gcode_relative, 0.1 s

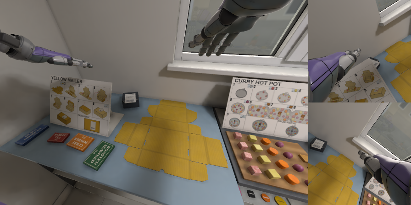R 417 -43 1201, 0 0 -100, 100 0 0, 28, tips 56 104 74, 26 141 100, 4 153 102, -18 145 98. L 474 415 1104, 9 -11 -99, -99 6 -10, 30, tips 55 -103 75, 27 -143 97, 5 -153 102, -18 -145 98. Base. Camera 184 21 1282, 78 19 -60, 24 -97 0

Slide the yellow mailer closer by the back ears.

T1 G91 G1 X0.0 Y0.0 Z0.0 A0.0 B0.0 C0.0 S28.4
T2 G91 G1 X17.7 Y-0.4 Z-11.0 A-1.6 B-1.7 C-1.9 S30.1
